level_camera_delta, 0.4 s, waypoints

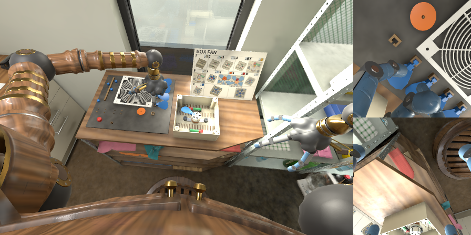R 449 608 222, -14 99 10, -98 -12 -16, 195, tips 0 -110 179, 109 0 179, 0 109 179, -109 0 179. L -128 727 553, -8 100 0, -99 -8 7, 106, tips 0 151 152, 25 0 179, 0 26 114, -25 0 179. Base. Head 6 60. Camera 820, 0 87 50, 100 0 0

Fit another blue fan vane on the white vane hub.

R500500500500500500500t500500500i500500500m500500500r500500500 L499523501501502500499t500499501i500500500m500500500r500500500 B500500500 E499500
